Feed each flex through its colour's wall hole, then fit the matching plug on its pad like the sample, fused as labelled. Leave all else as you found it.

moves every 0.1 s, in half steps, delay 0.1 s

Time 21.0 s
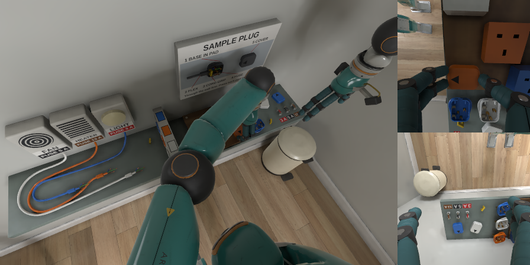C561 R598617339500600500409500458126t500425646i512574647m488574647e654562289 L541647335500600500460500592043t500530645i512470646m488470646e499585273

L502516501502498501500
L503528500
L501526498
L500518500
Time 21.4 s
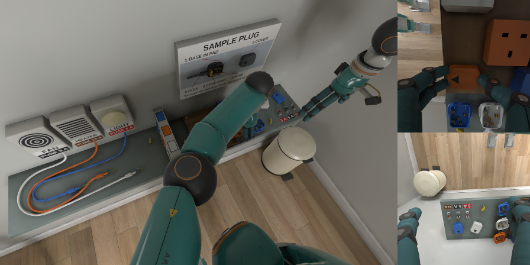C561 R598617339500600500409500458126t500425646i512574647m488574647e654562289 L541652335499600501459499591043t500530645i512470646m488470646e500587272

L500510500
L500504500t500489497i500508498m500509498
Lt500496500i500503500m500503500
Lt500501500i500499500m500499500
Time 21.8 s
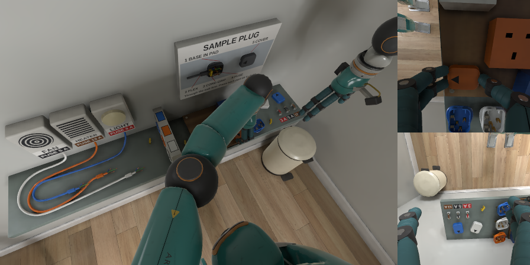C561 R598617339500600500409500458126t500425646i512574647m488574647e654562289 L541653335499600501459499591043t500530645i512470646m488470646e500588272

Lt500502500i500498500m500498500
Lt500503499i500496500m500496500
Lt500503499i500495500m500495500
Lt500505500i500493500m500493500
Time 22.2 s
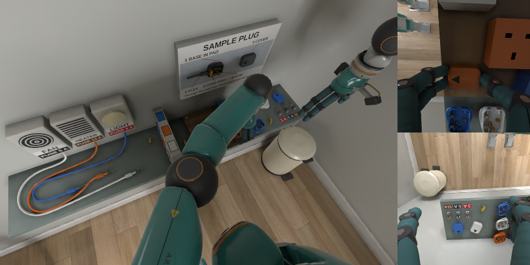C561 R598617339500600500409500458126t500425646i512574647m488574647e654562289 L541653335499600501459499591048t500534645i512469646m488468646e500588272

Li500493501m500493501
Li500494501m500494501
Lt500501500i500498500m500499500
L500498500i500501500m500501500
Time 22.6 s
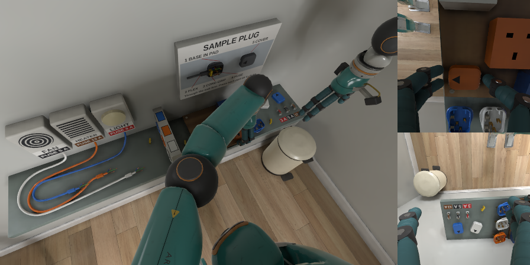C561 R598617339500600500409500458126t500425646i512574647m488574647e654562289 L541653335499600501459499591059t500538645i512461647m488461647e500588272

L500488500m500502500
L500476500
L499472502
L499474502
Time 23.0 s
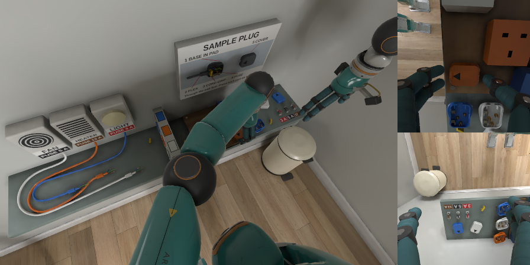C561 R598617339500600500409500458126t500425646i512574647m488574647e654562289 L541650335499600501459499591058t500538645i512463647m488463647e499587273

L500482500
hold
hold
hold
L469482494499498502500t500492500i500508500m500509500
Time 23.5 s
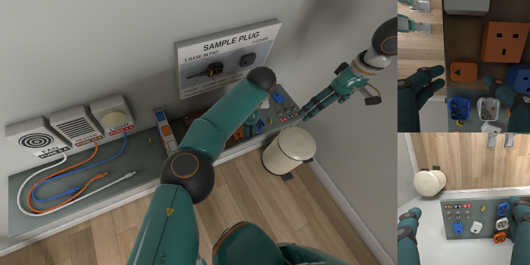C561 R598617339500600500409500458126t500425646i512574647m488574647e654562289 L541647335499600501459499591058t500538645i512463647m488463647e498585273

L439464487499494504500t500488500i500512500m500512500
L412466482499492504500t500488500i500512500m500512500
L403478477498494506500
L400490475496494505500t500496499i500503499m500504499e398510491
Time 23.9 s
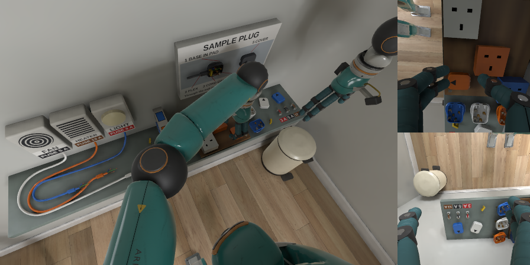C561 R598617339500600500409500458126t500425646i512574647m488574647e654562289 L530641333497600501456498590039t500528645i512472647m488473647e483583275

L403498474496492505500t500498500i500503500m500503500
L402510476498492506500t500497499m500503499
L405518479498494506500t500492498i500506498m500507498
L421530484496494505500t500499500i500501500m500501500
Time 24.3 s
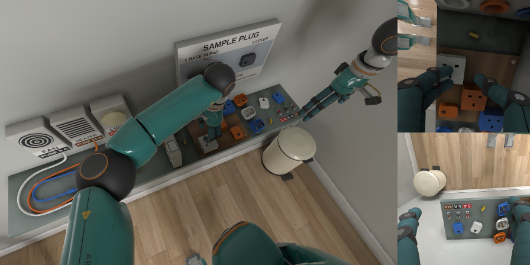C561 R598617339500600500409500458126t500425646i512574647m488574647e654562289 L508640328493600500452497587030t500524645i512477646m488477646e462585272

L445534489496494505500t500495499i500504499m500504499
L471524495t500502501i500500501m500499501
Lt500497500i500502500m500502500
Lt500503501i500498501m500498501
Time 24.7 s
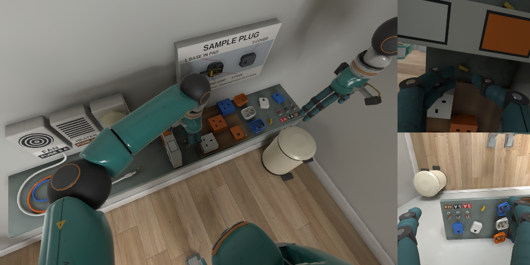C561 R598617339500600500409500458126t500425646i512574647m488574647e654562289 L495646325490599497448497586022t500520644i512480646m488481646e453588268

Lt500496499i500503499m500503499
Lt500502501i500499501m500499501
hold
L500510500502502501500m500498501
L503524500
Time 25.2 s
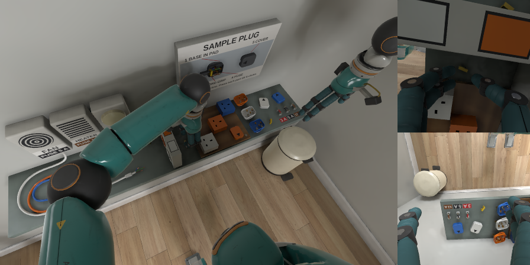C561 R598617339500600500409500458126t500425646i512574647m488574647e654562289 L495646325490599497449497586024t500521645i512479647m488480647e453588268

L504532498502502501500
L503530500
L500524500500502500500
L500520500
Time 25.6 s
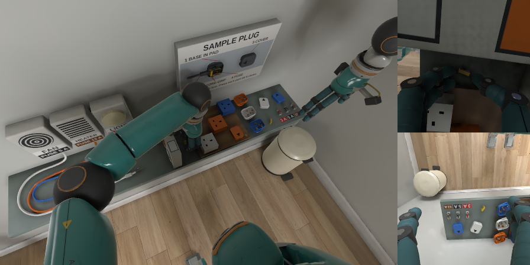C561 R598617339500600500409500458126t500425646i512574647m488574647e654562289 L496653325489599498450496586025t500521645i512479647m488480647e454591268

L500514500
hold
hold
Lt500496500i500505499m500503500
Li500506499m500504500
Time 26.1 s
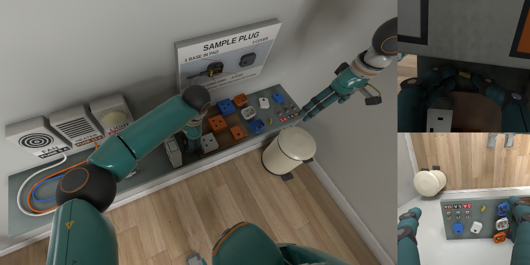C561 R598617339500600500409500458126t500425646i512574647m488574647e654562289 L496655325489599498450496587025t500521645i512479647m488480646e454592268

Lt500495500
Lt500496500i500504500m500504500
Lm500504500
Li500501500m500500501
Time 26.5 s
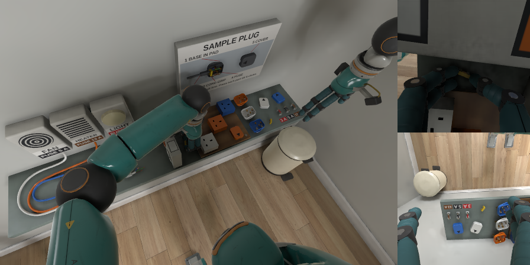C561 R598617339500600500409500458126t500425646i512574647m488574647e654562289 L496655325489599498450496587016t500517645i512484646m488483646e454592268

Lt500497499i500502499m500501500
Li500503499
Lt500496499i500504499m500502500
Lt500496499
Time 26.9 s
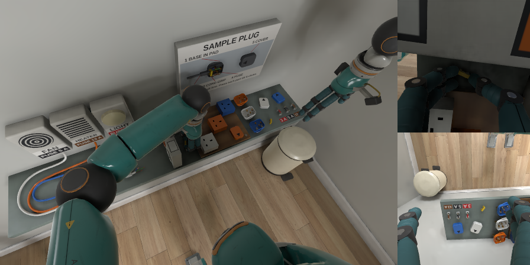C561 R598617339500600500409500458126t500425646i512574647m488574647e654562289 L496655325489599498450496587014t500515645i512485646m488484646e454592268

hold
L499494502i500505499
L499484502
L500470500m500501500
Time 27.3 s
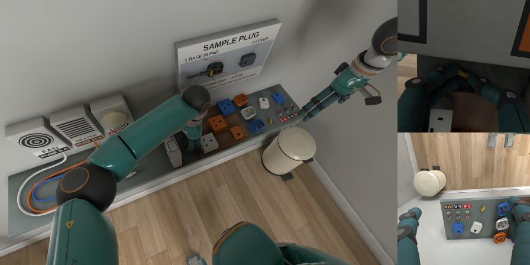C561 R598617339500600500409500458126t500425646i512574647m488574647e654562289 L496654325489599498450496587012t500514645i512485647m488486646e454592268

L500462500
L500472500
hold
hold
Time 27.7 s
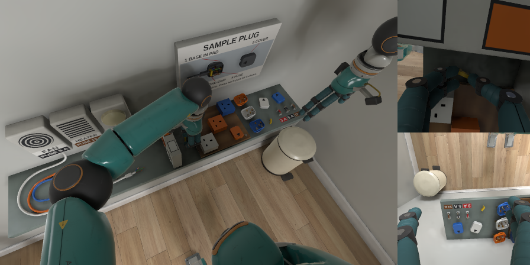C561 R598617339500600500409500458126t500425646i512574647m488574647e654562289 L496648325489599499450496587011t500514645i512485647m488486646e454589268

hold
L518480496
L538462494500502500500
L562464498500504500500
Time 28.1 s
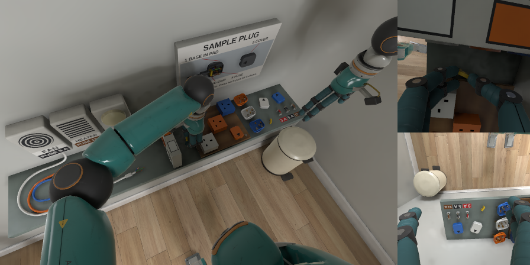C561 R598617339500600500409500458126t500425646i512574647m488574647e654562289 L498645325489599498450496587011t500514645i512485647m488486646e454588269

L579480503499504502500
L591496508
L593506512499502502500
L591516513499504502500
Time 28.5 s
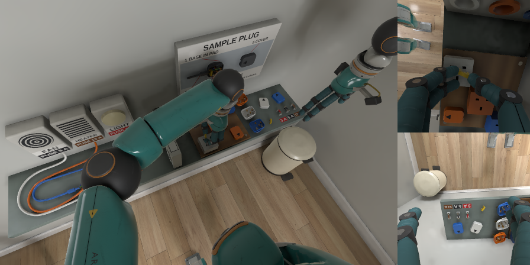C561 R598617339501600500409500458126t500425646i512574647m488574647e654562289 L515642326488599498452496588011t500514645i512485647m488486646e467585273

L588522511
L572522509502502501500
L553520506502502501500
L530512504
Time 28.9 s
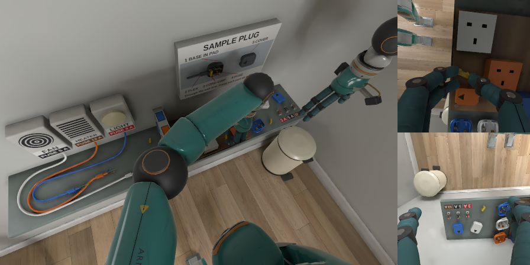C561 R598617339500600500409500458126t500425646i512574647m488574647e654562289 L532646328487599498454496589011t500514645i512485647m488486646e487585274

hold
Li500506498m500501500
hold
L500502500
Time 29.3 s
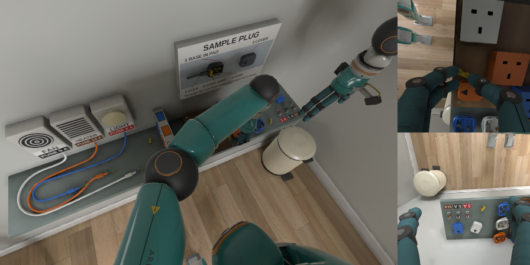C561 R598617339500600500409500458126t500425646i512574647m488574647e654562289 L535647328487599498455496589011t500514645i512485647m488487646e491586274

L500516503
L500528503500500497500
L502526501t500498499i500505498m500499500
L500516500
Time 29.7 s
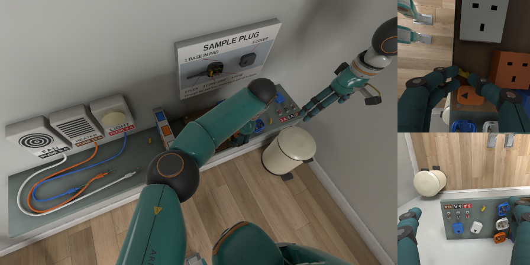C561 R598617339500600500409500458126t500425646i512574647m488574647e654562289 L535651328488599498455497589011t500514645i512485647m488487646e492587274

L500510500
Li500504499
Lt500499500i500501500
Lt500501500i500499500
Lt500502500i500497500m500498500
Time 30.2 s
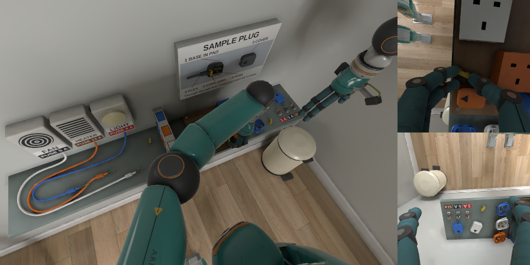C561 R598617339500600500409500458126t500425646i512574647m488574647e654562289 L535652328488599498455496589012t500515645i512485647m488487646e492588273

Lt500503500i500496500m500496500
Lt500504500i500495500m500494501
Lt500505500m500492501
Lm500491502
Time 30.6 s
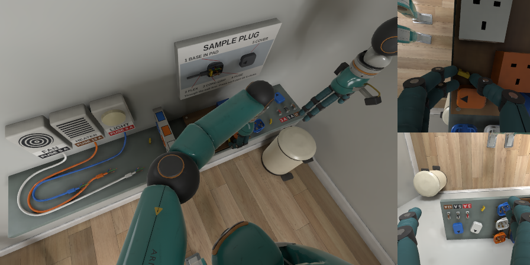C561 R598617339500600500409500458126t500425646i512574647m488574647e654562289 L535653328488599498455496589017t500518645i512482647m488486645e492589273

Lm500491502
Lm500491502
L500500500m500492502
L500490500m500492502
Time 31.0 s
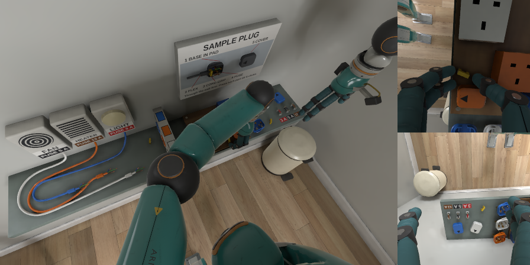C561 R598617339500600500409500458126t500425646i512574647m488574647e654562289 L535652328488599498455496589024t500522645i512479647m488481645e492588273

L500478500m500494502
L500470500m500502500
L500472500m500505500
L500482500m500505499
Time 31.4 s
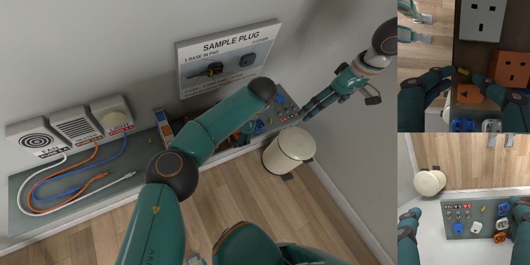C561 R598617339500600500409500458126t500425646i512574647m488574647e654562289 L535648328488599498455496589027t500522645i512479647m488475647e491586274

hold
hold
hold
L467484494503500500500
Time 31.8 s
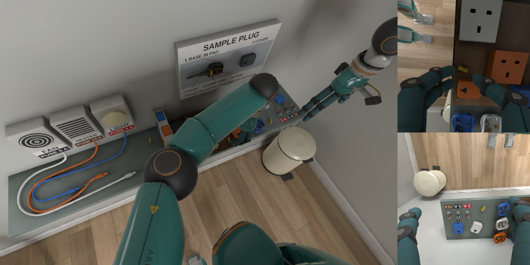C561 R598617339500600500409500458126t500425646i512574647m488574647e654562289 L535646328488599498455496589025t500522645i512479647m488479646e491585274

L431466487e405498504
L410456482503500500500
L408456481503502500500
L408454481503502500500
